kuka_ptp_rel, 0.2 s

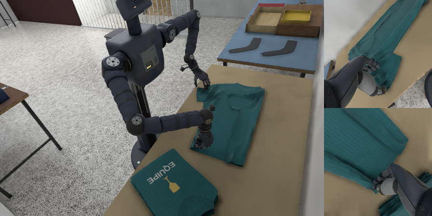R joints 64 31 -81 82 70 -84 44, 495 -141 58, -64 -7 -77, 76 9 -64, 0, tips 15 38 126, 21 52 126, 4 52 126, -12 47 122, -28 49 109. L joints -4 91 -62 142 -16 -49 96, 264 302 50, -2 0 -100, -100 10 2, 60, tips 15 -9 124, 21 -85 126, 4 -84 125, -13 -84 122, -27 -87 109. Torso joints 753. Base. Camera 859 -744 942, -53 54 -66, 79 59 -15

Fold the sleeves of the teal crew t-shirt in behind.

R: PTP_REL {A1 -0.03, A2 0.46, A3 -0.11, A4 1.27, A5 -0.63, A6 0.10, A7 0.84}
L: PTP_REL {A1 -1.18, A2 -1.42, A3 -1.23, A4 -1.01, A5 -3.88, A6 -0.73, A7 1.66}
